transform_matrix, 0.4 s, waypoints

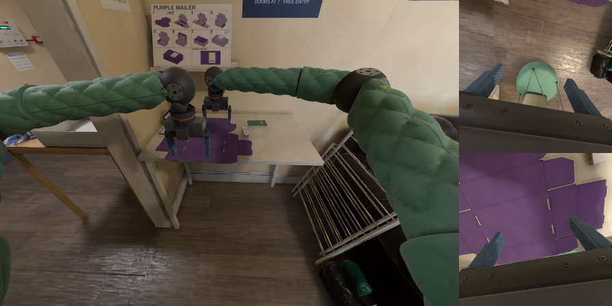R 868 104 139, 7 0 -100, -3 -100 0, 110. L 548 155 185, 1 0 -100, -1 -100 0, 104. Base. Camera 149 7 501, 78 4 -62, 5 -100 0
right matrix: 0.997 -0.028 0.069 0.868 -0.028 -1.000 -0.001 0.104 0.069 -0.001 -0.998 0.139; gripper: 0.110
left matrix: 1.000 -0.005 0.014 0.548 -0.005 -1.000 0.000 0.155 0.014 0.000 -1.000 0.185; gripper: 0.104
base: 0.000 0.000 0.000

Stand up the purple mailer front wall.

right matrix: 0.997 -0.028 0.069 0.868 -0.028 -1.000 -0.001 0.105 0.069 -0.001 -0.998 0.139
left matrix: 0.998 -0.024 0.065 0.606 -0.024 -1.000 -0.001 0.190 0.065 -0.001 -0.998 0.142; gripper: 0.055
